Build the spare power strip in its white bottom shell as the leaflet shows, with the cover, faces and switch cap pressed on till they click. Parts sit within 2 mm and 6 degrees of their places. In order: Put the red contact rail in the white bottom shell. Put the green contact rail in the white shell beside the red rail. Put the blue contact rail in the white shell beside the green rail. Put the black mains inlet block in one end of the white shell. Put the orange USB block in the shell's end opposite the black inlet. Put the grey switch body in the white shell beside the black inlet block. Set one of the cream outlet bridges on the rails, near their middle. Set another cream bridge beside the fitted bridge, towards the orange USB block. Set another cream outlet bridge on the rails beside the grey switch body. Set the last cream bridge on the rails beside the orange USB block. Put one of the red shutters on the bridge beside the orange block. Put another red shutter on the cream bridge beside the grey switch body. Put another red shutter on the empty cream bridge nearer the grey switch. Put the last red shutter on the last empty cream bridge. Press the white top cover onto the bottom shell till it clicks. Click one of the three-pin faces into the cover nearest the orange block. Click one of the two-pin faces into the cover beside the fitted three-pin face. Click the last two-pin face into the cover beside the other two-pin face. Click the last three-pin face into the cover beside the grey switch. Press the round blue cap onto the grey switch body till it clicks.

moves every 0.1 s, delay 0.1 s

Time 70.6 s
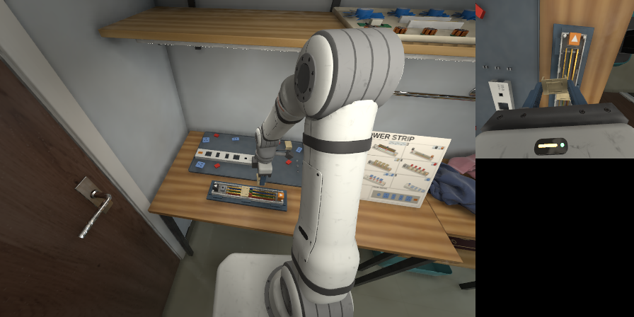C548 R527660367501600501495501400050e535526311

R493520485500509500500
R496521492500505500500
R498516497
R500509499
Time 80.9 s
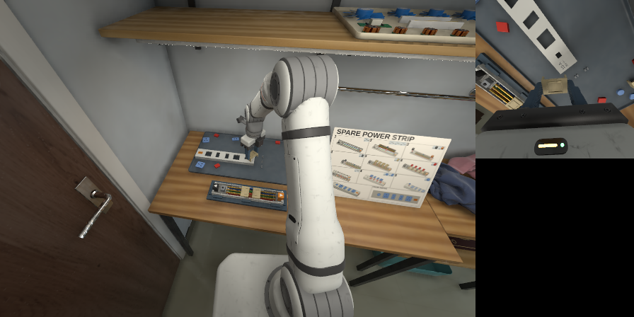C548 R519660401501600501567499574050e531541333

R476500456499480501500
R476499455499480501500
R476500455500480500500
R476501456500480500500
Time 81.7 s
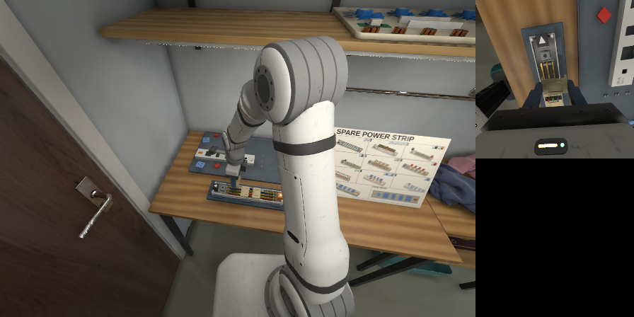C548 R500663367501600500519500598050e523530315

R497518495
R500510499
hold
hold
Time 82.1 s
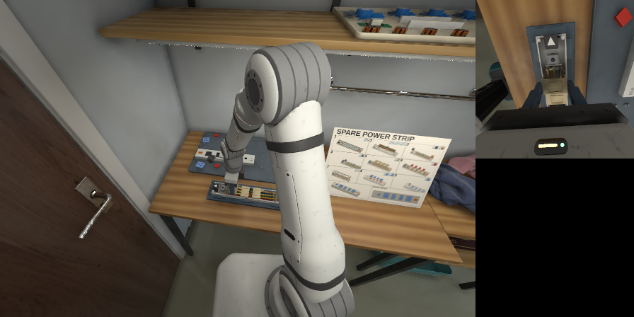C548 R499669365500600499516501599050e520533318

hold
R500503501504500499500
R500505501506500499500
R499505500506500499500
R499504500504500499500
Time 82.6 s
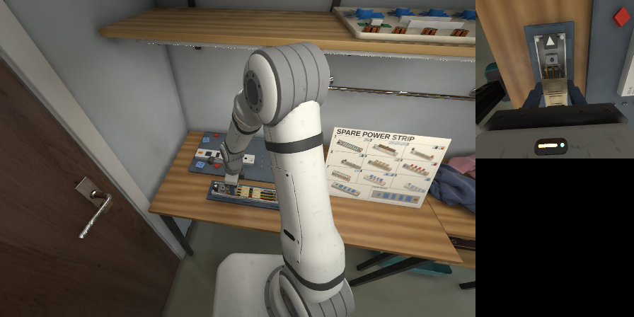C548 R499670365501600504516496599050e519533318

R500503498
R500502498
R500501499498500500500
R500502500495500501500
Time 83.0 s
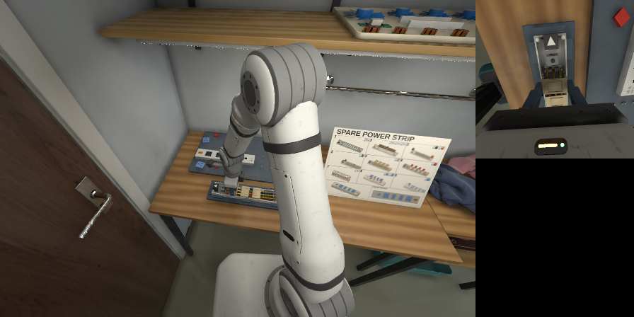C548 R499672365501600507516493598050e518533318

R500503501495500501500
R500504501496500501500
R500505500
R500505500
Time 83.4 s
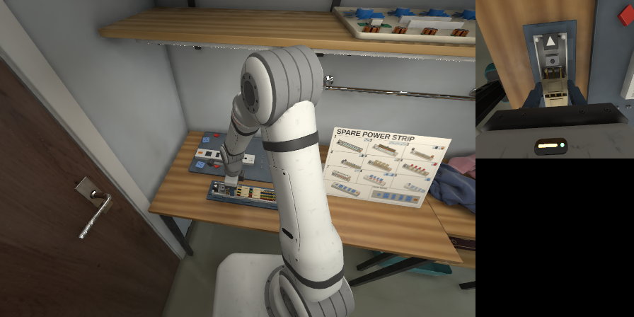C548 R499673365500600501516499599050e518535320

R501505500
R500504500
R500503500
hold
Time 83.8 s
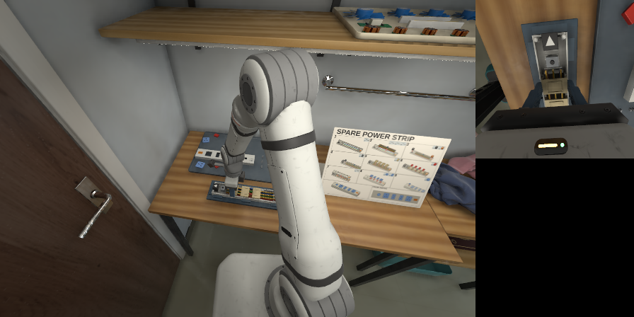C548 R499675365500600500516500599050e518536322

hold
R500501500500500500510
R500501500500500500507
hold
hold
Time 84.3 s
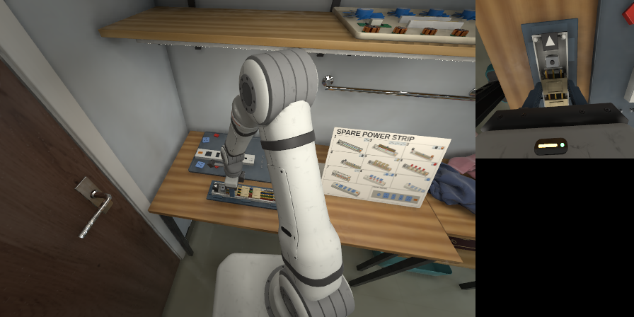C548 R499675365500600500516500599057e518536322

hold
hold
R500496500
R500488500
R504479503500502500500
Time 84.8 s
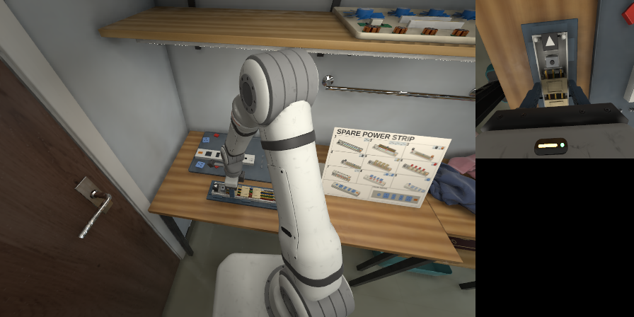C548 R499674365500600500516500599057e518536322

R510473509500505500500
R518476519500510501487
R527484528500515501500
R533493534500518501500
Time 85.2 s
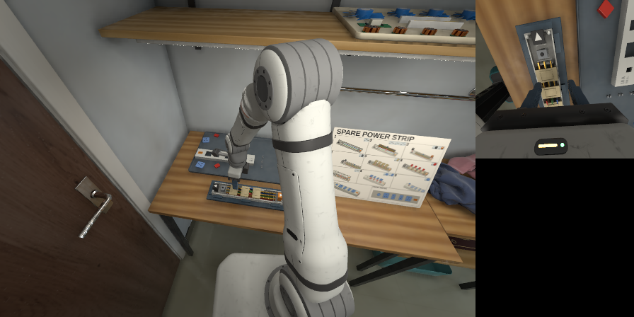C548 R504665370499600501526500597050e523532317

R535498536500520500500
R536499537501520500500
R536500537501520500500
R536500537501520501500
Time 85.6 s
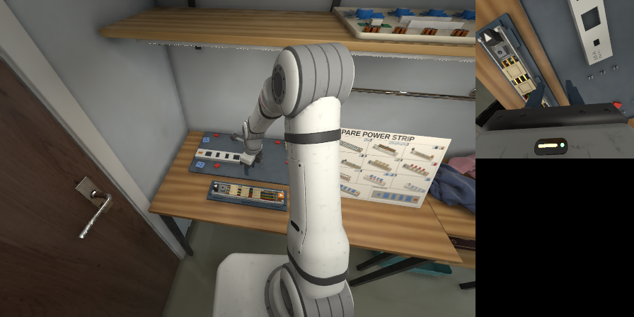C548 R519663385499600501552500586044e530534323

R536500537501520500500
R536500537501520500500
R536500537501520500500
R536500537501520500500
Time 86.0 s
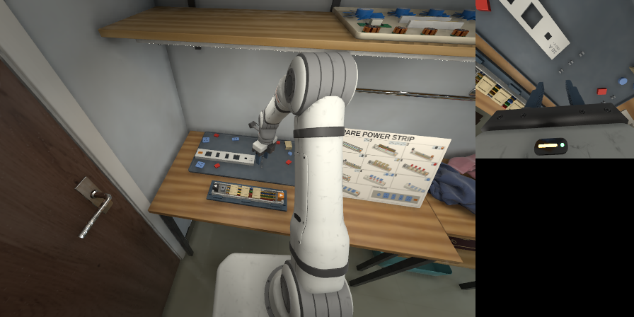C548 R534663401498600502574500567044e538539331

R536500537501520500500
R536500537501520500500
R537500537502519500500
R537500536502519500500
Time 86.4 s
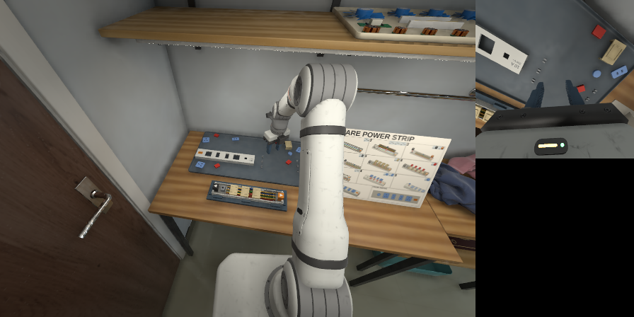C548 R549663416499600504590500543044e545547339

R536499536501520500500
R536500537501520500500
R536501537502520500500
R534505533502518500500
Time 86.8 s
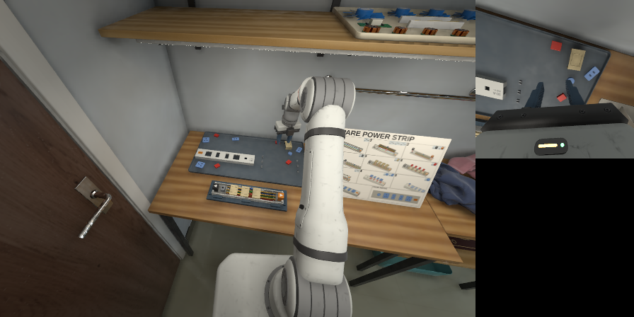C548 R564663431500600505599499516044e552556347

R528512528501515500500
R519518519501510500500
R509519510501505500500
R503513503501502499500
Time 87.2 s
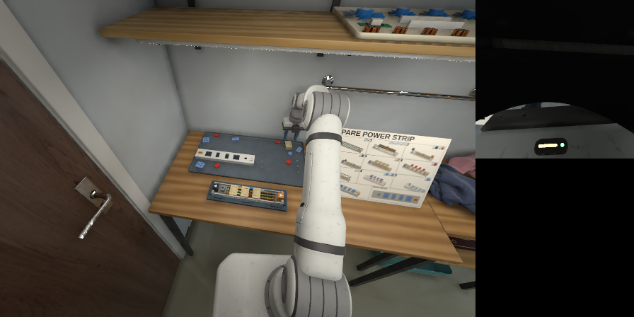C548 R574670441500600507600500497044e558570355

hold
R500501500
hold
hold
R500505500500500501500
